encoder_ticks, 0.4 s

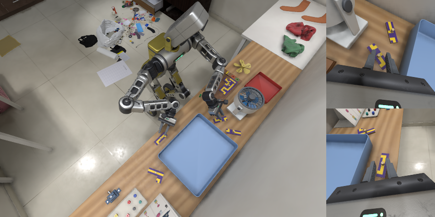R joints 116 73 -125 132 -134 110 124, 373 -435 74, 27 -75 -60, -94 -33 0, 28. L joints 84 -5 -85 69 -141 90 85, 584 -63 63, 68 15 -72, 22 -98 0, 28. Torso joints 244. Base. Camera 567 -647 1090, -28 30 -91, 72 69 1
3363,2880,630,3549,524,3302,3461,28,3006,1991,1082,2837,440,3068,3018,28,244,0,0,2048

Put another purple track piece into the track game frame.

3343,2890,618,3535,496,3280,3461,28,3006,1992,1082,2838,440,3068,3017,28,244,0,0,2048
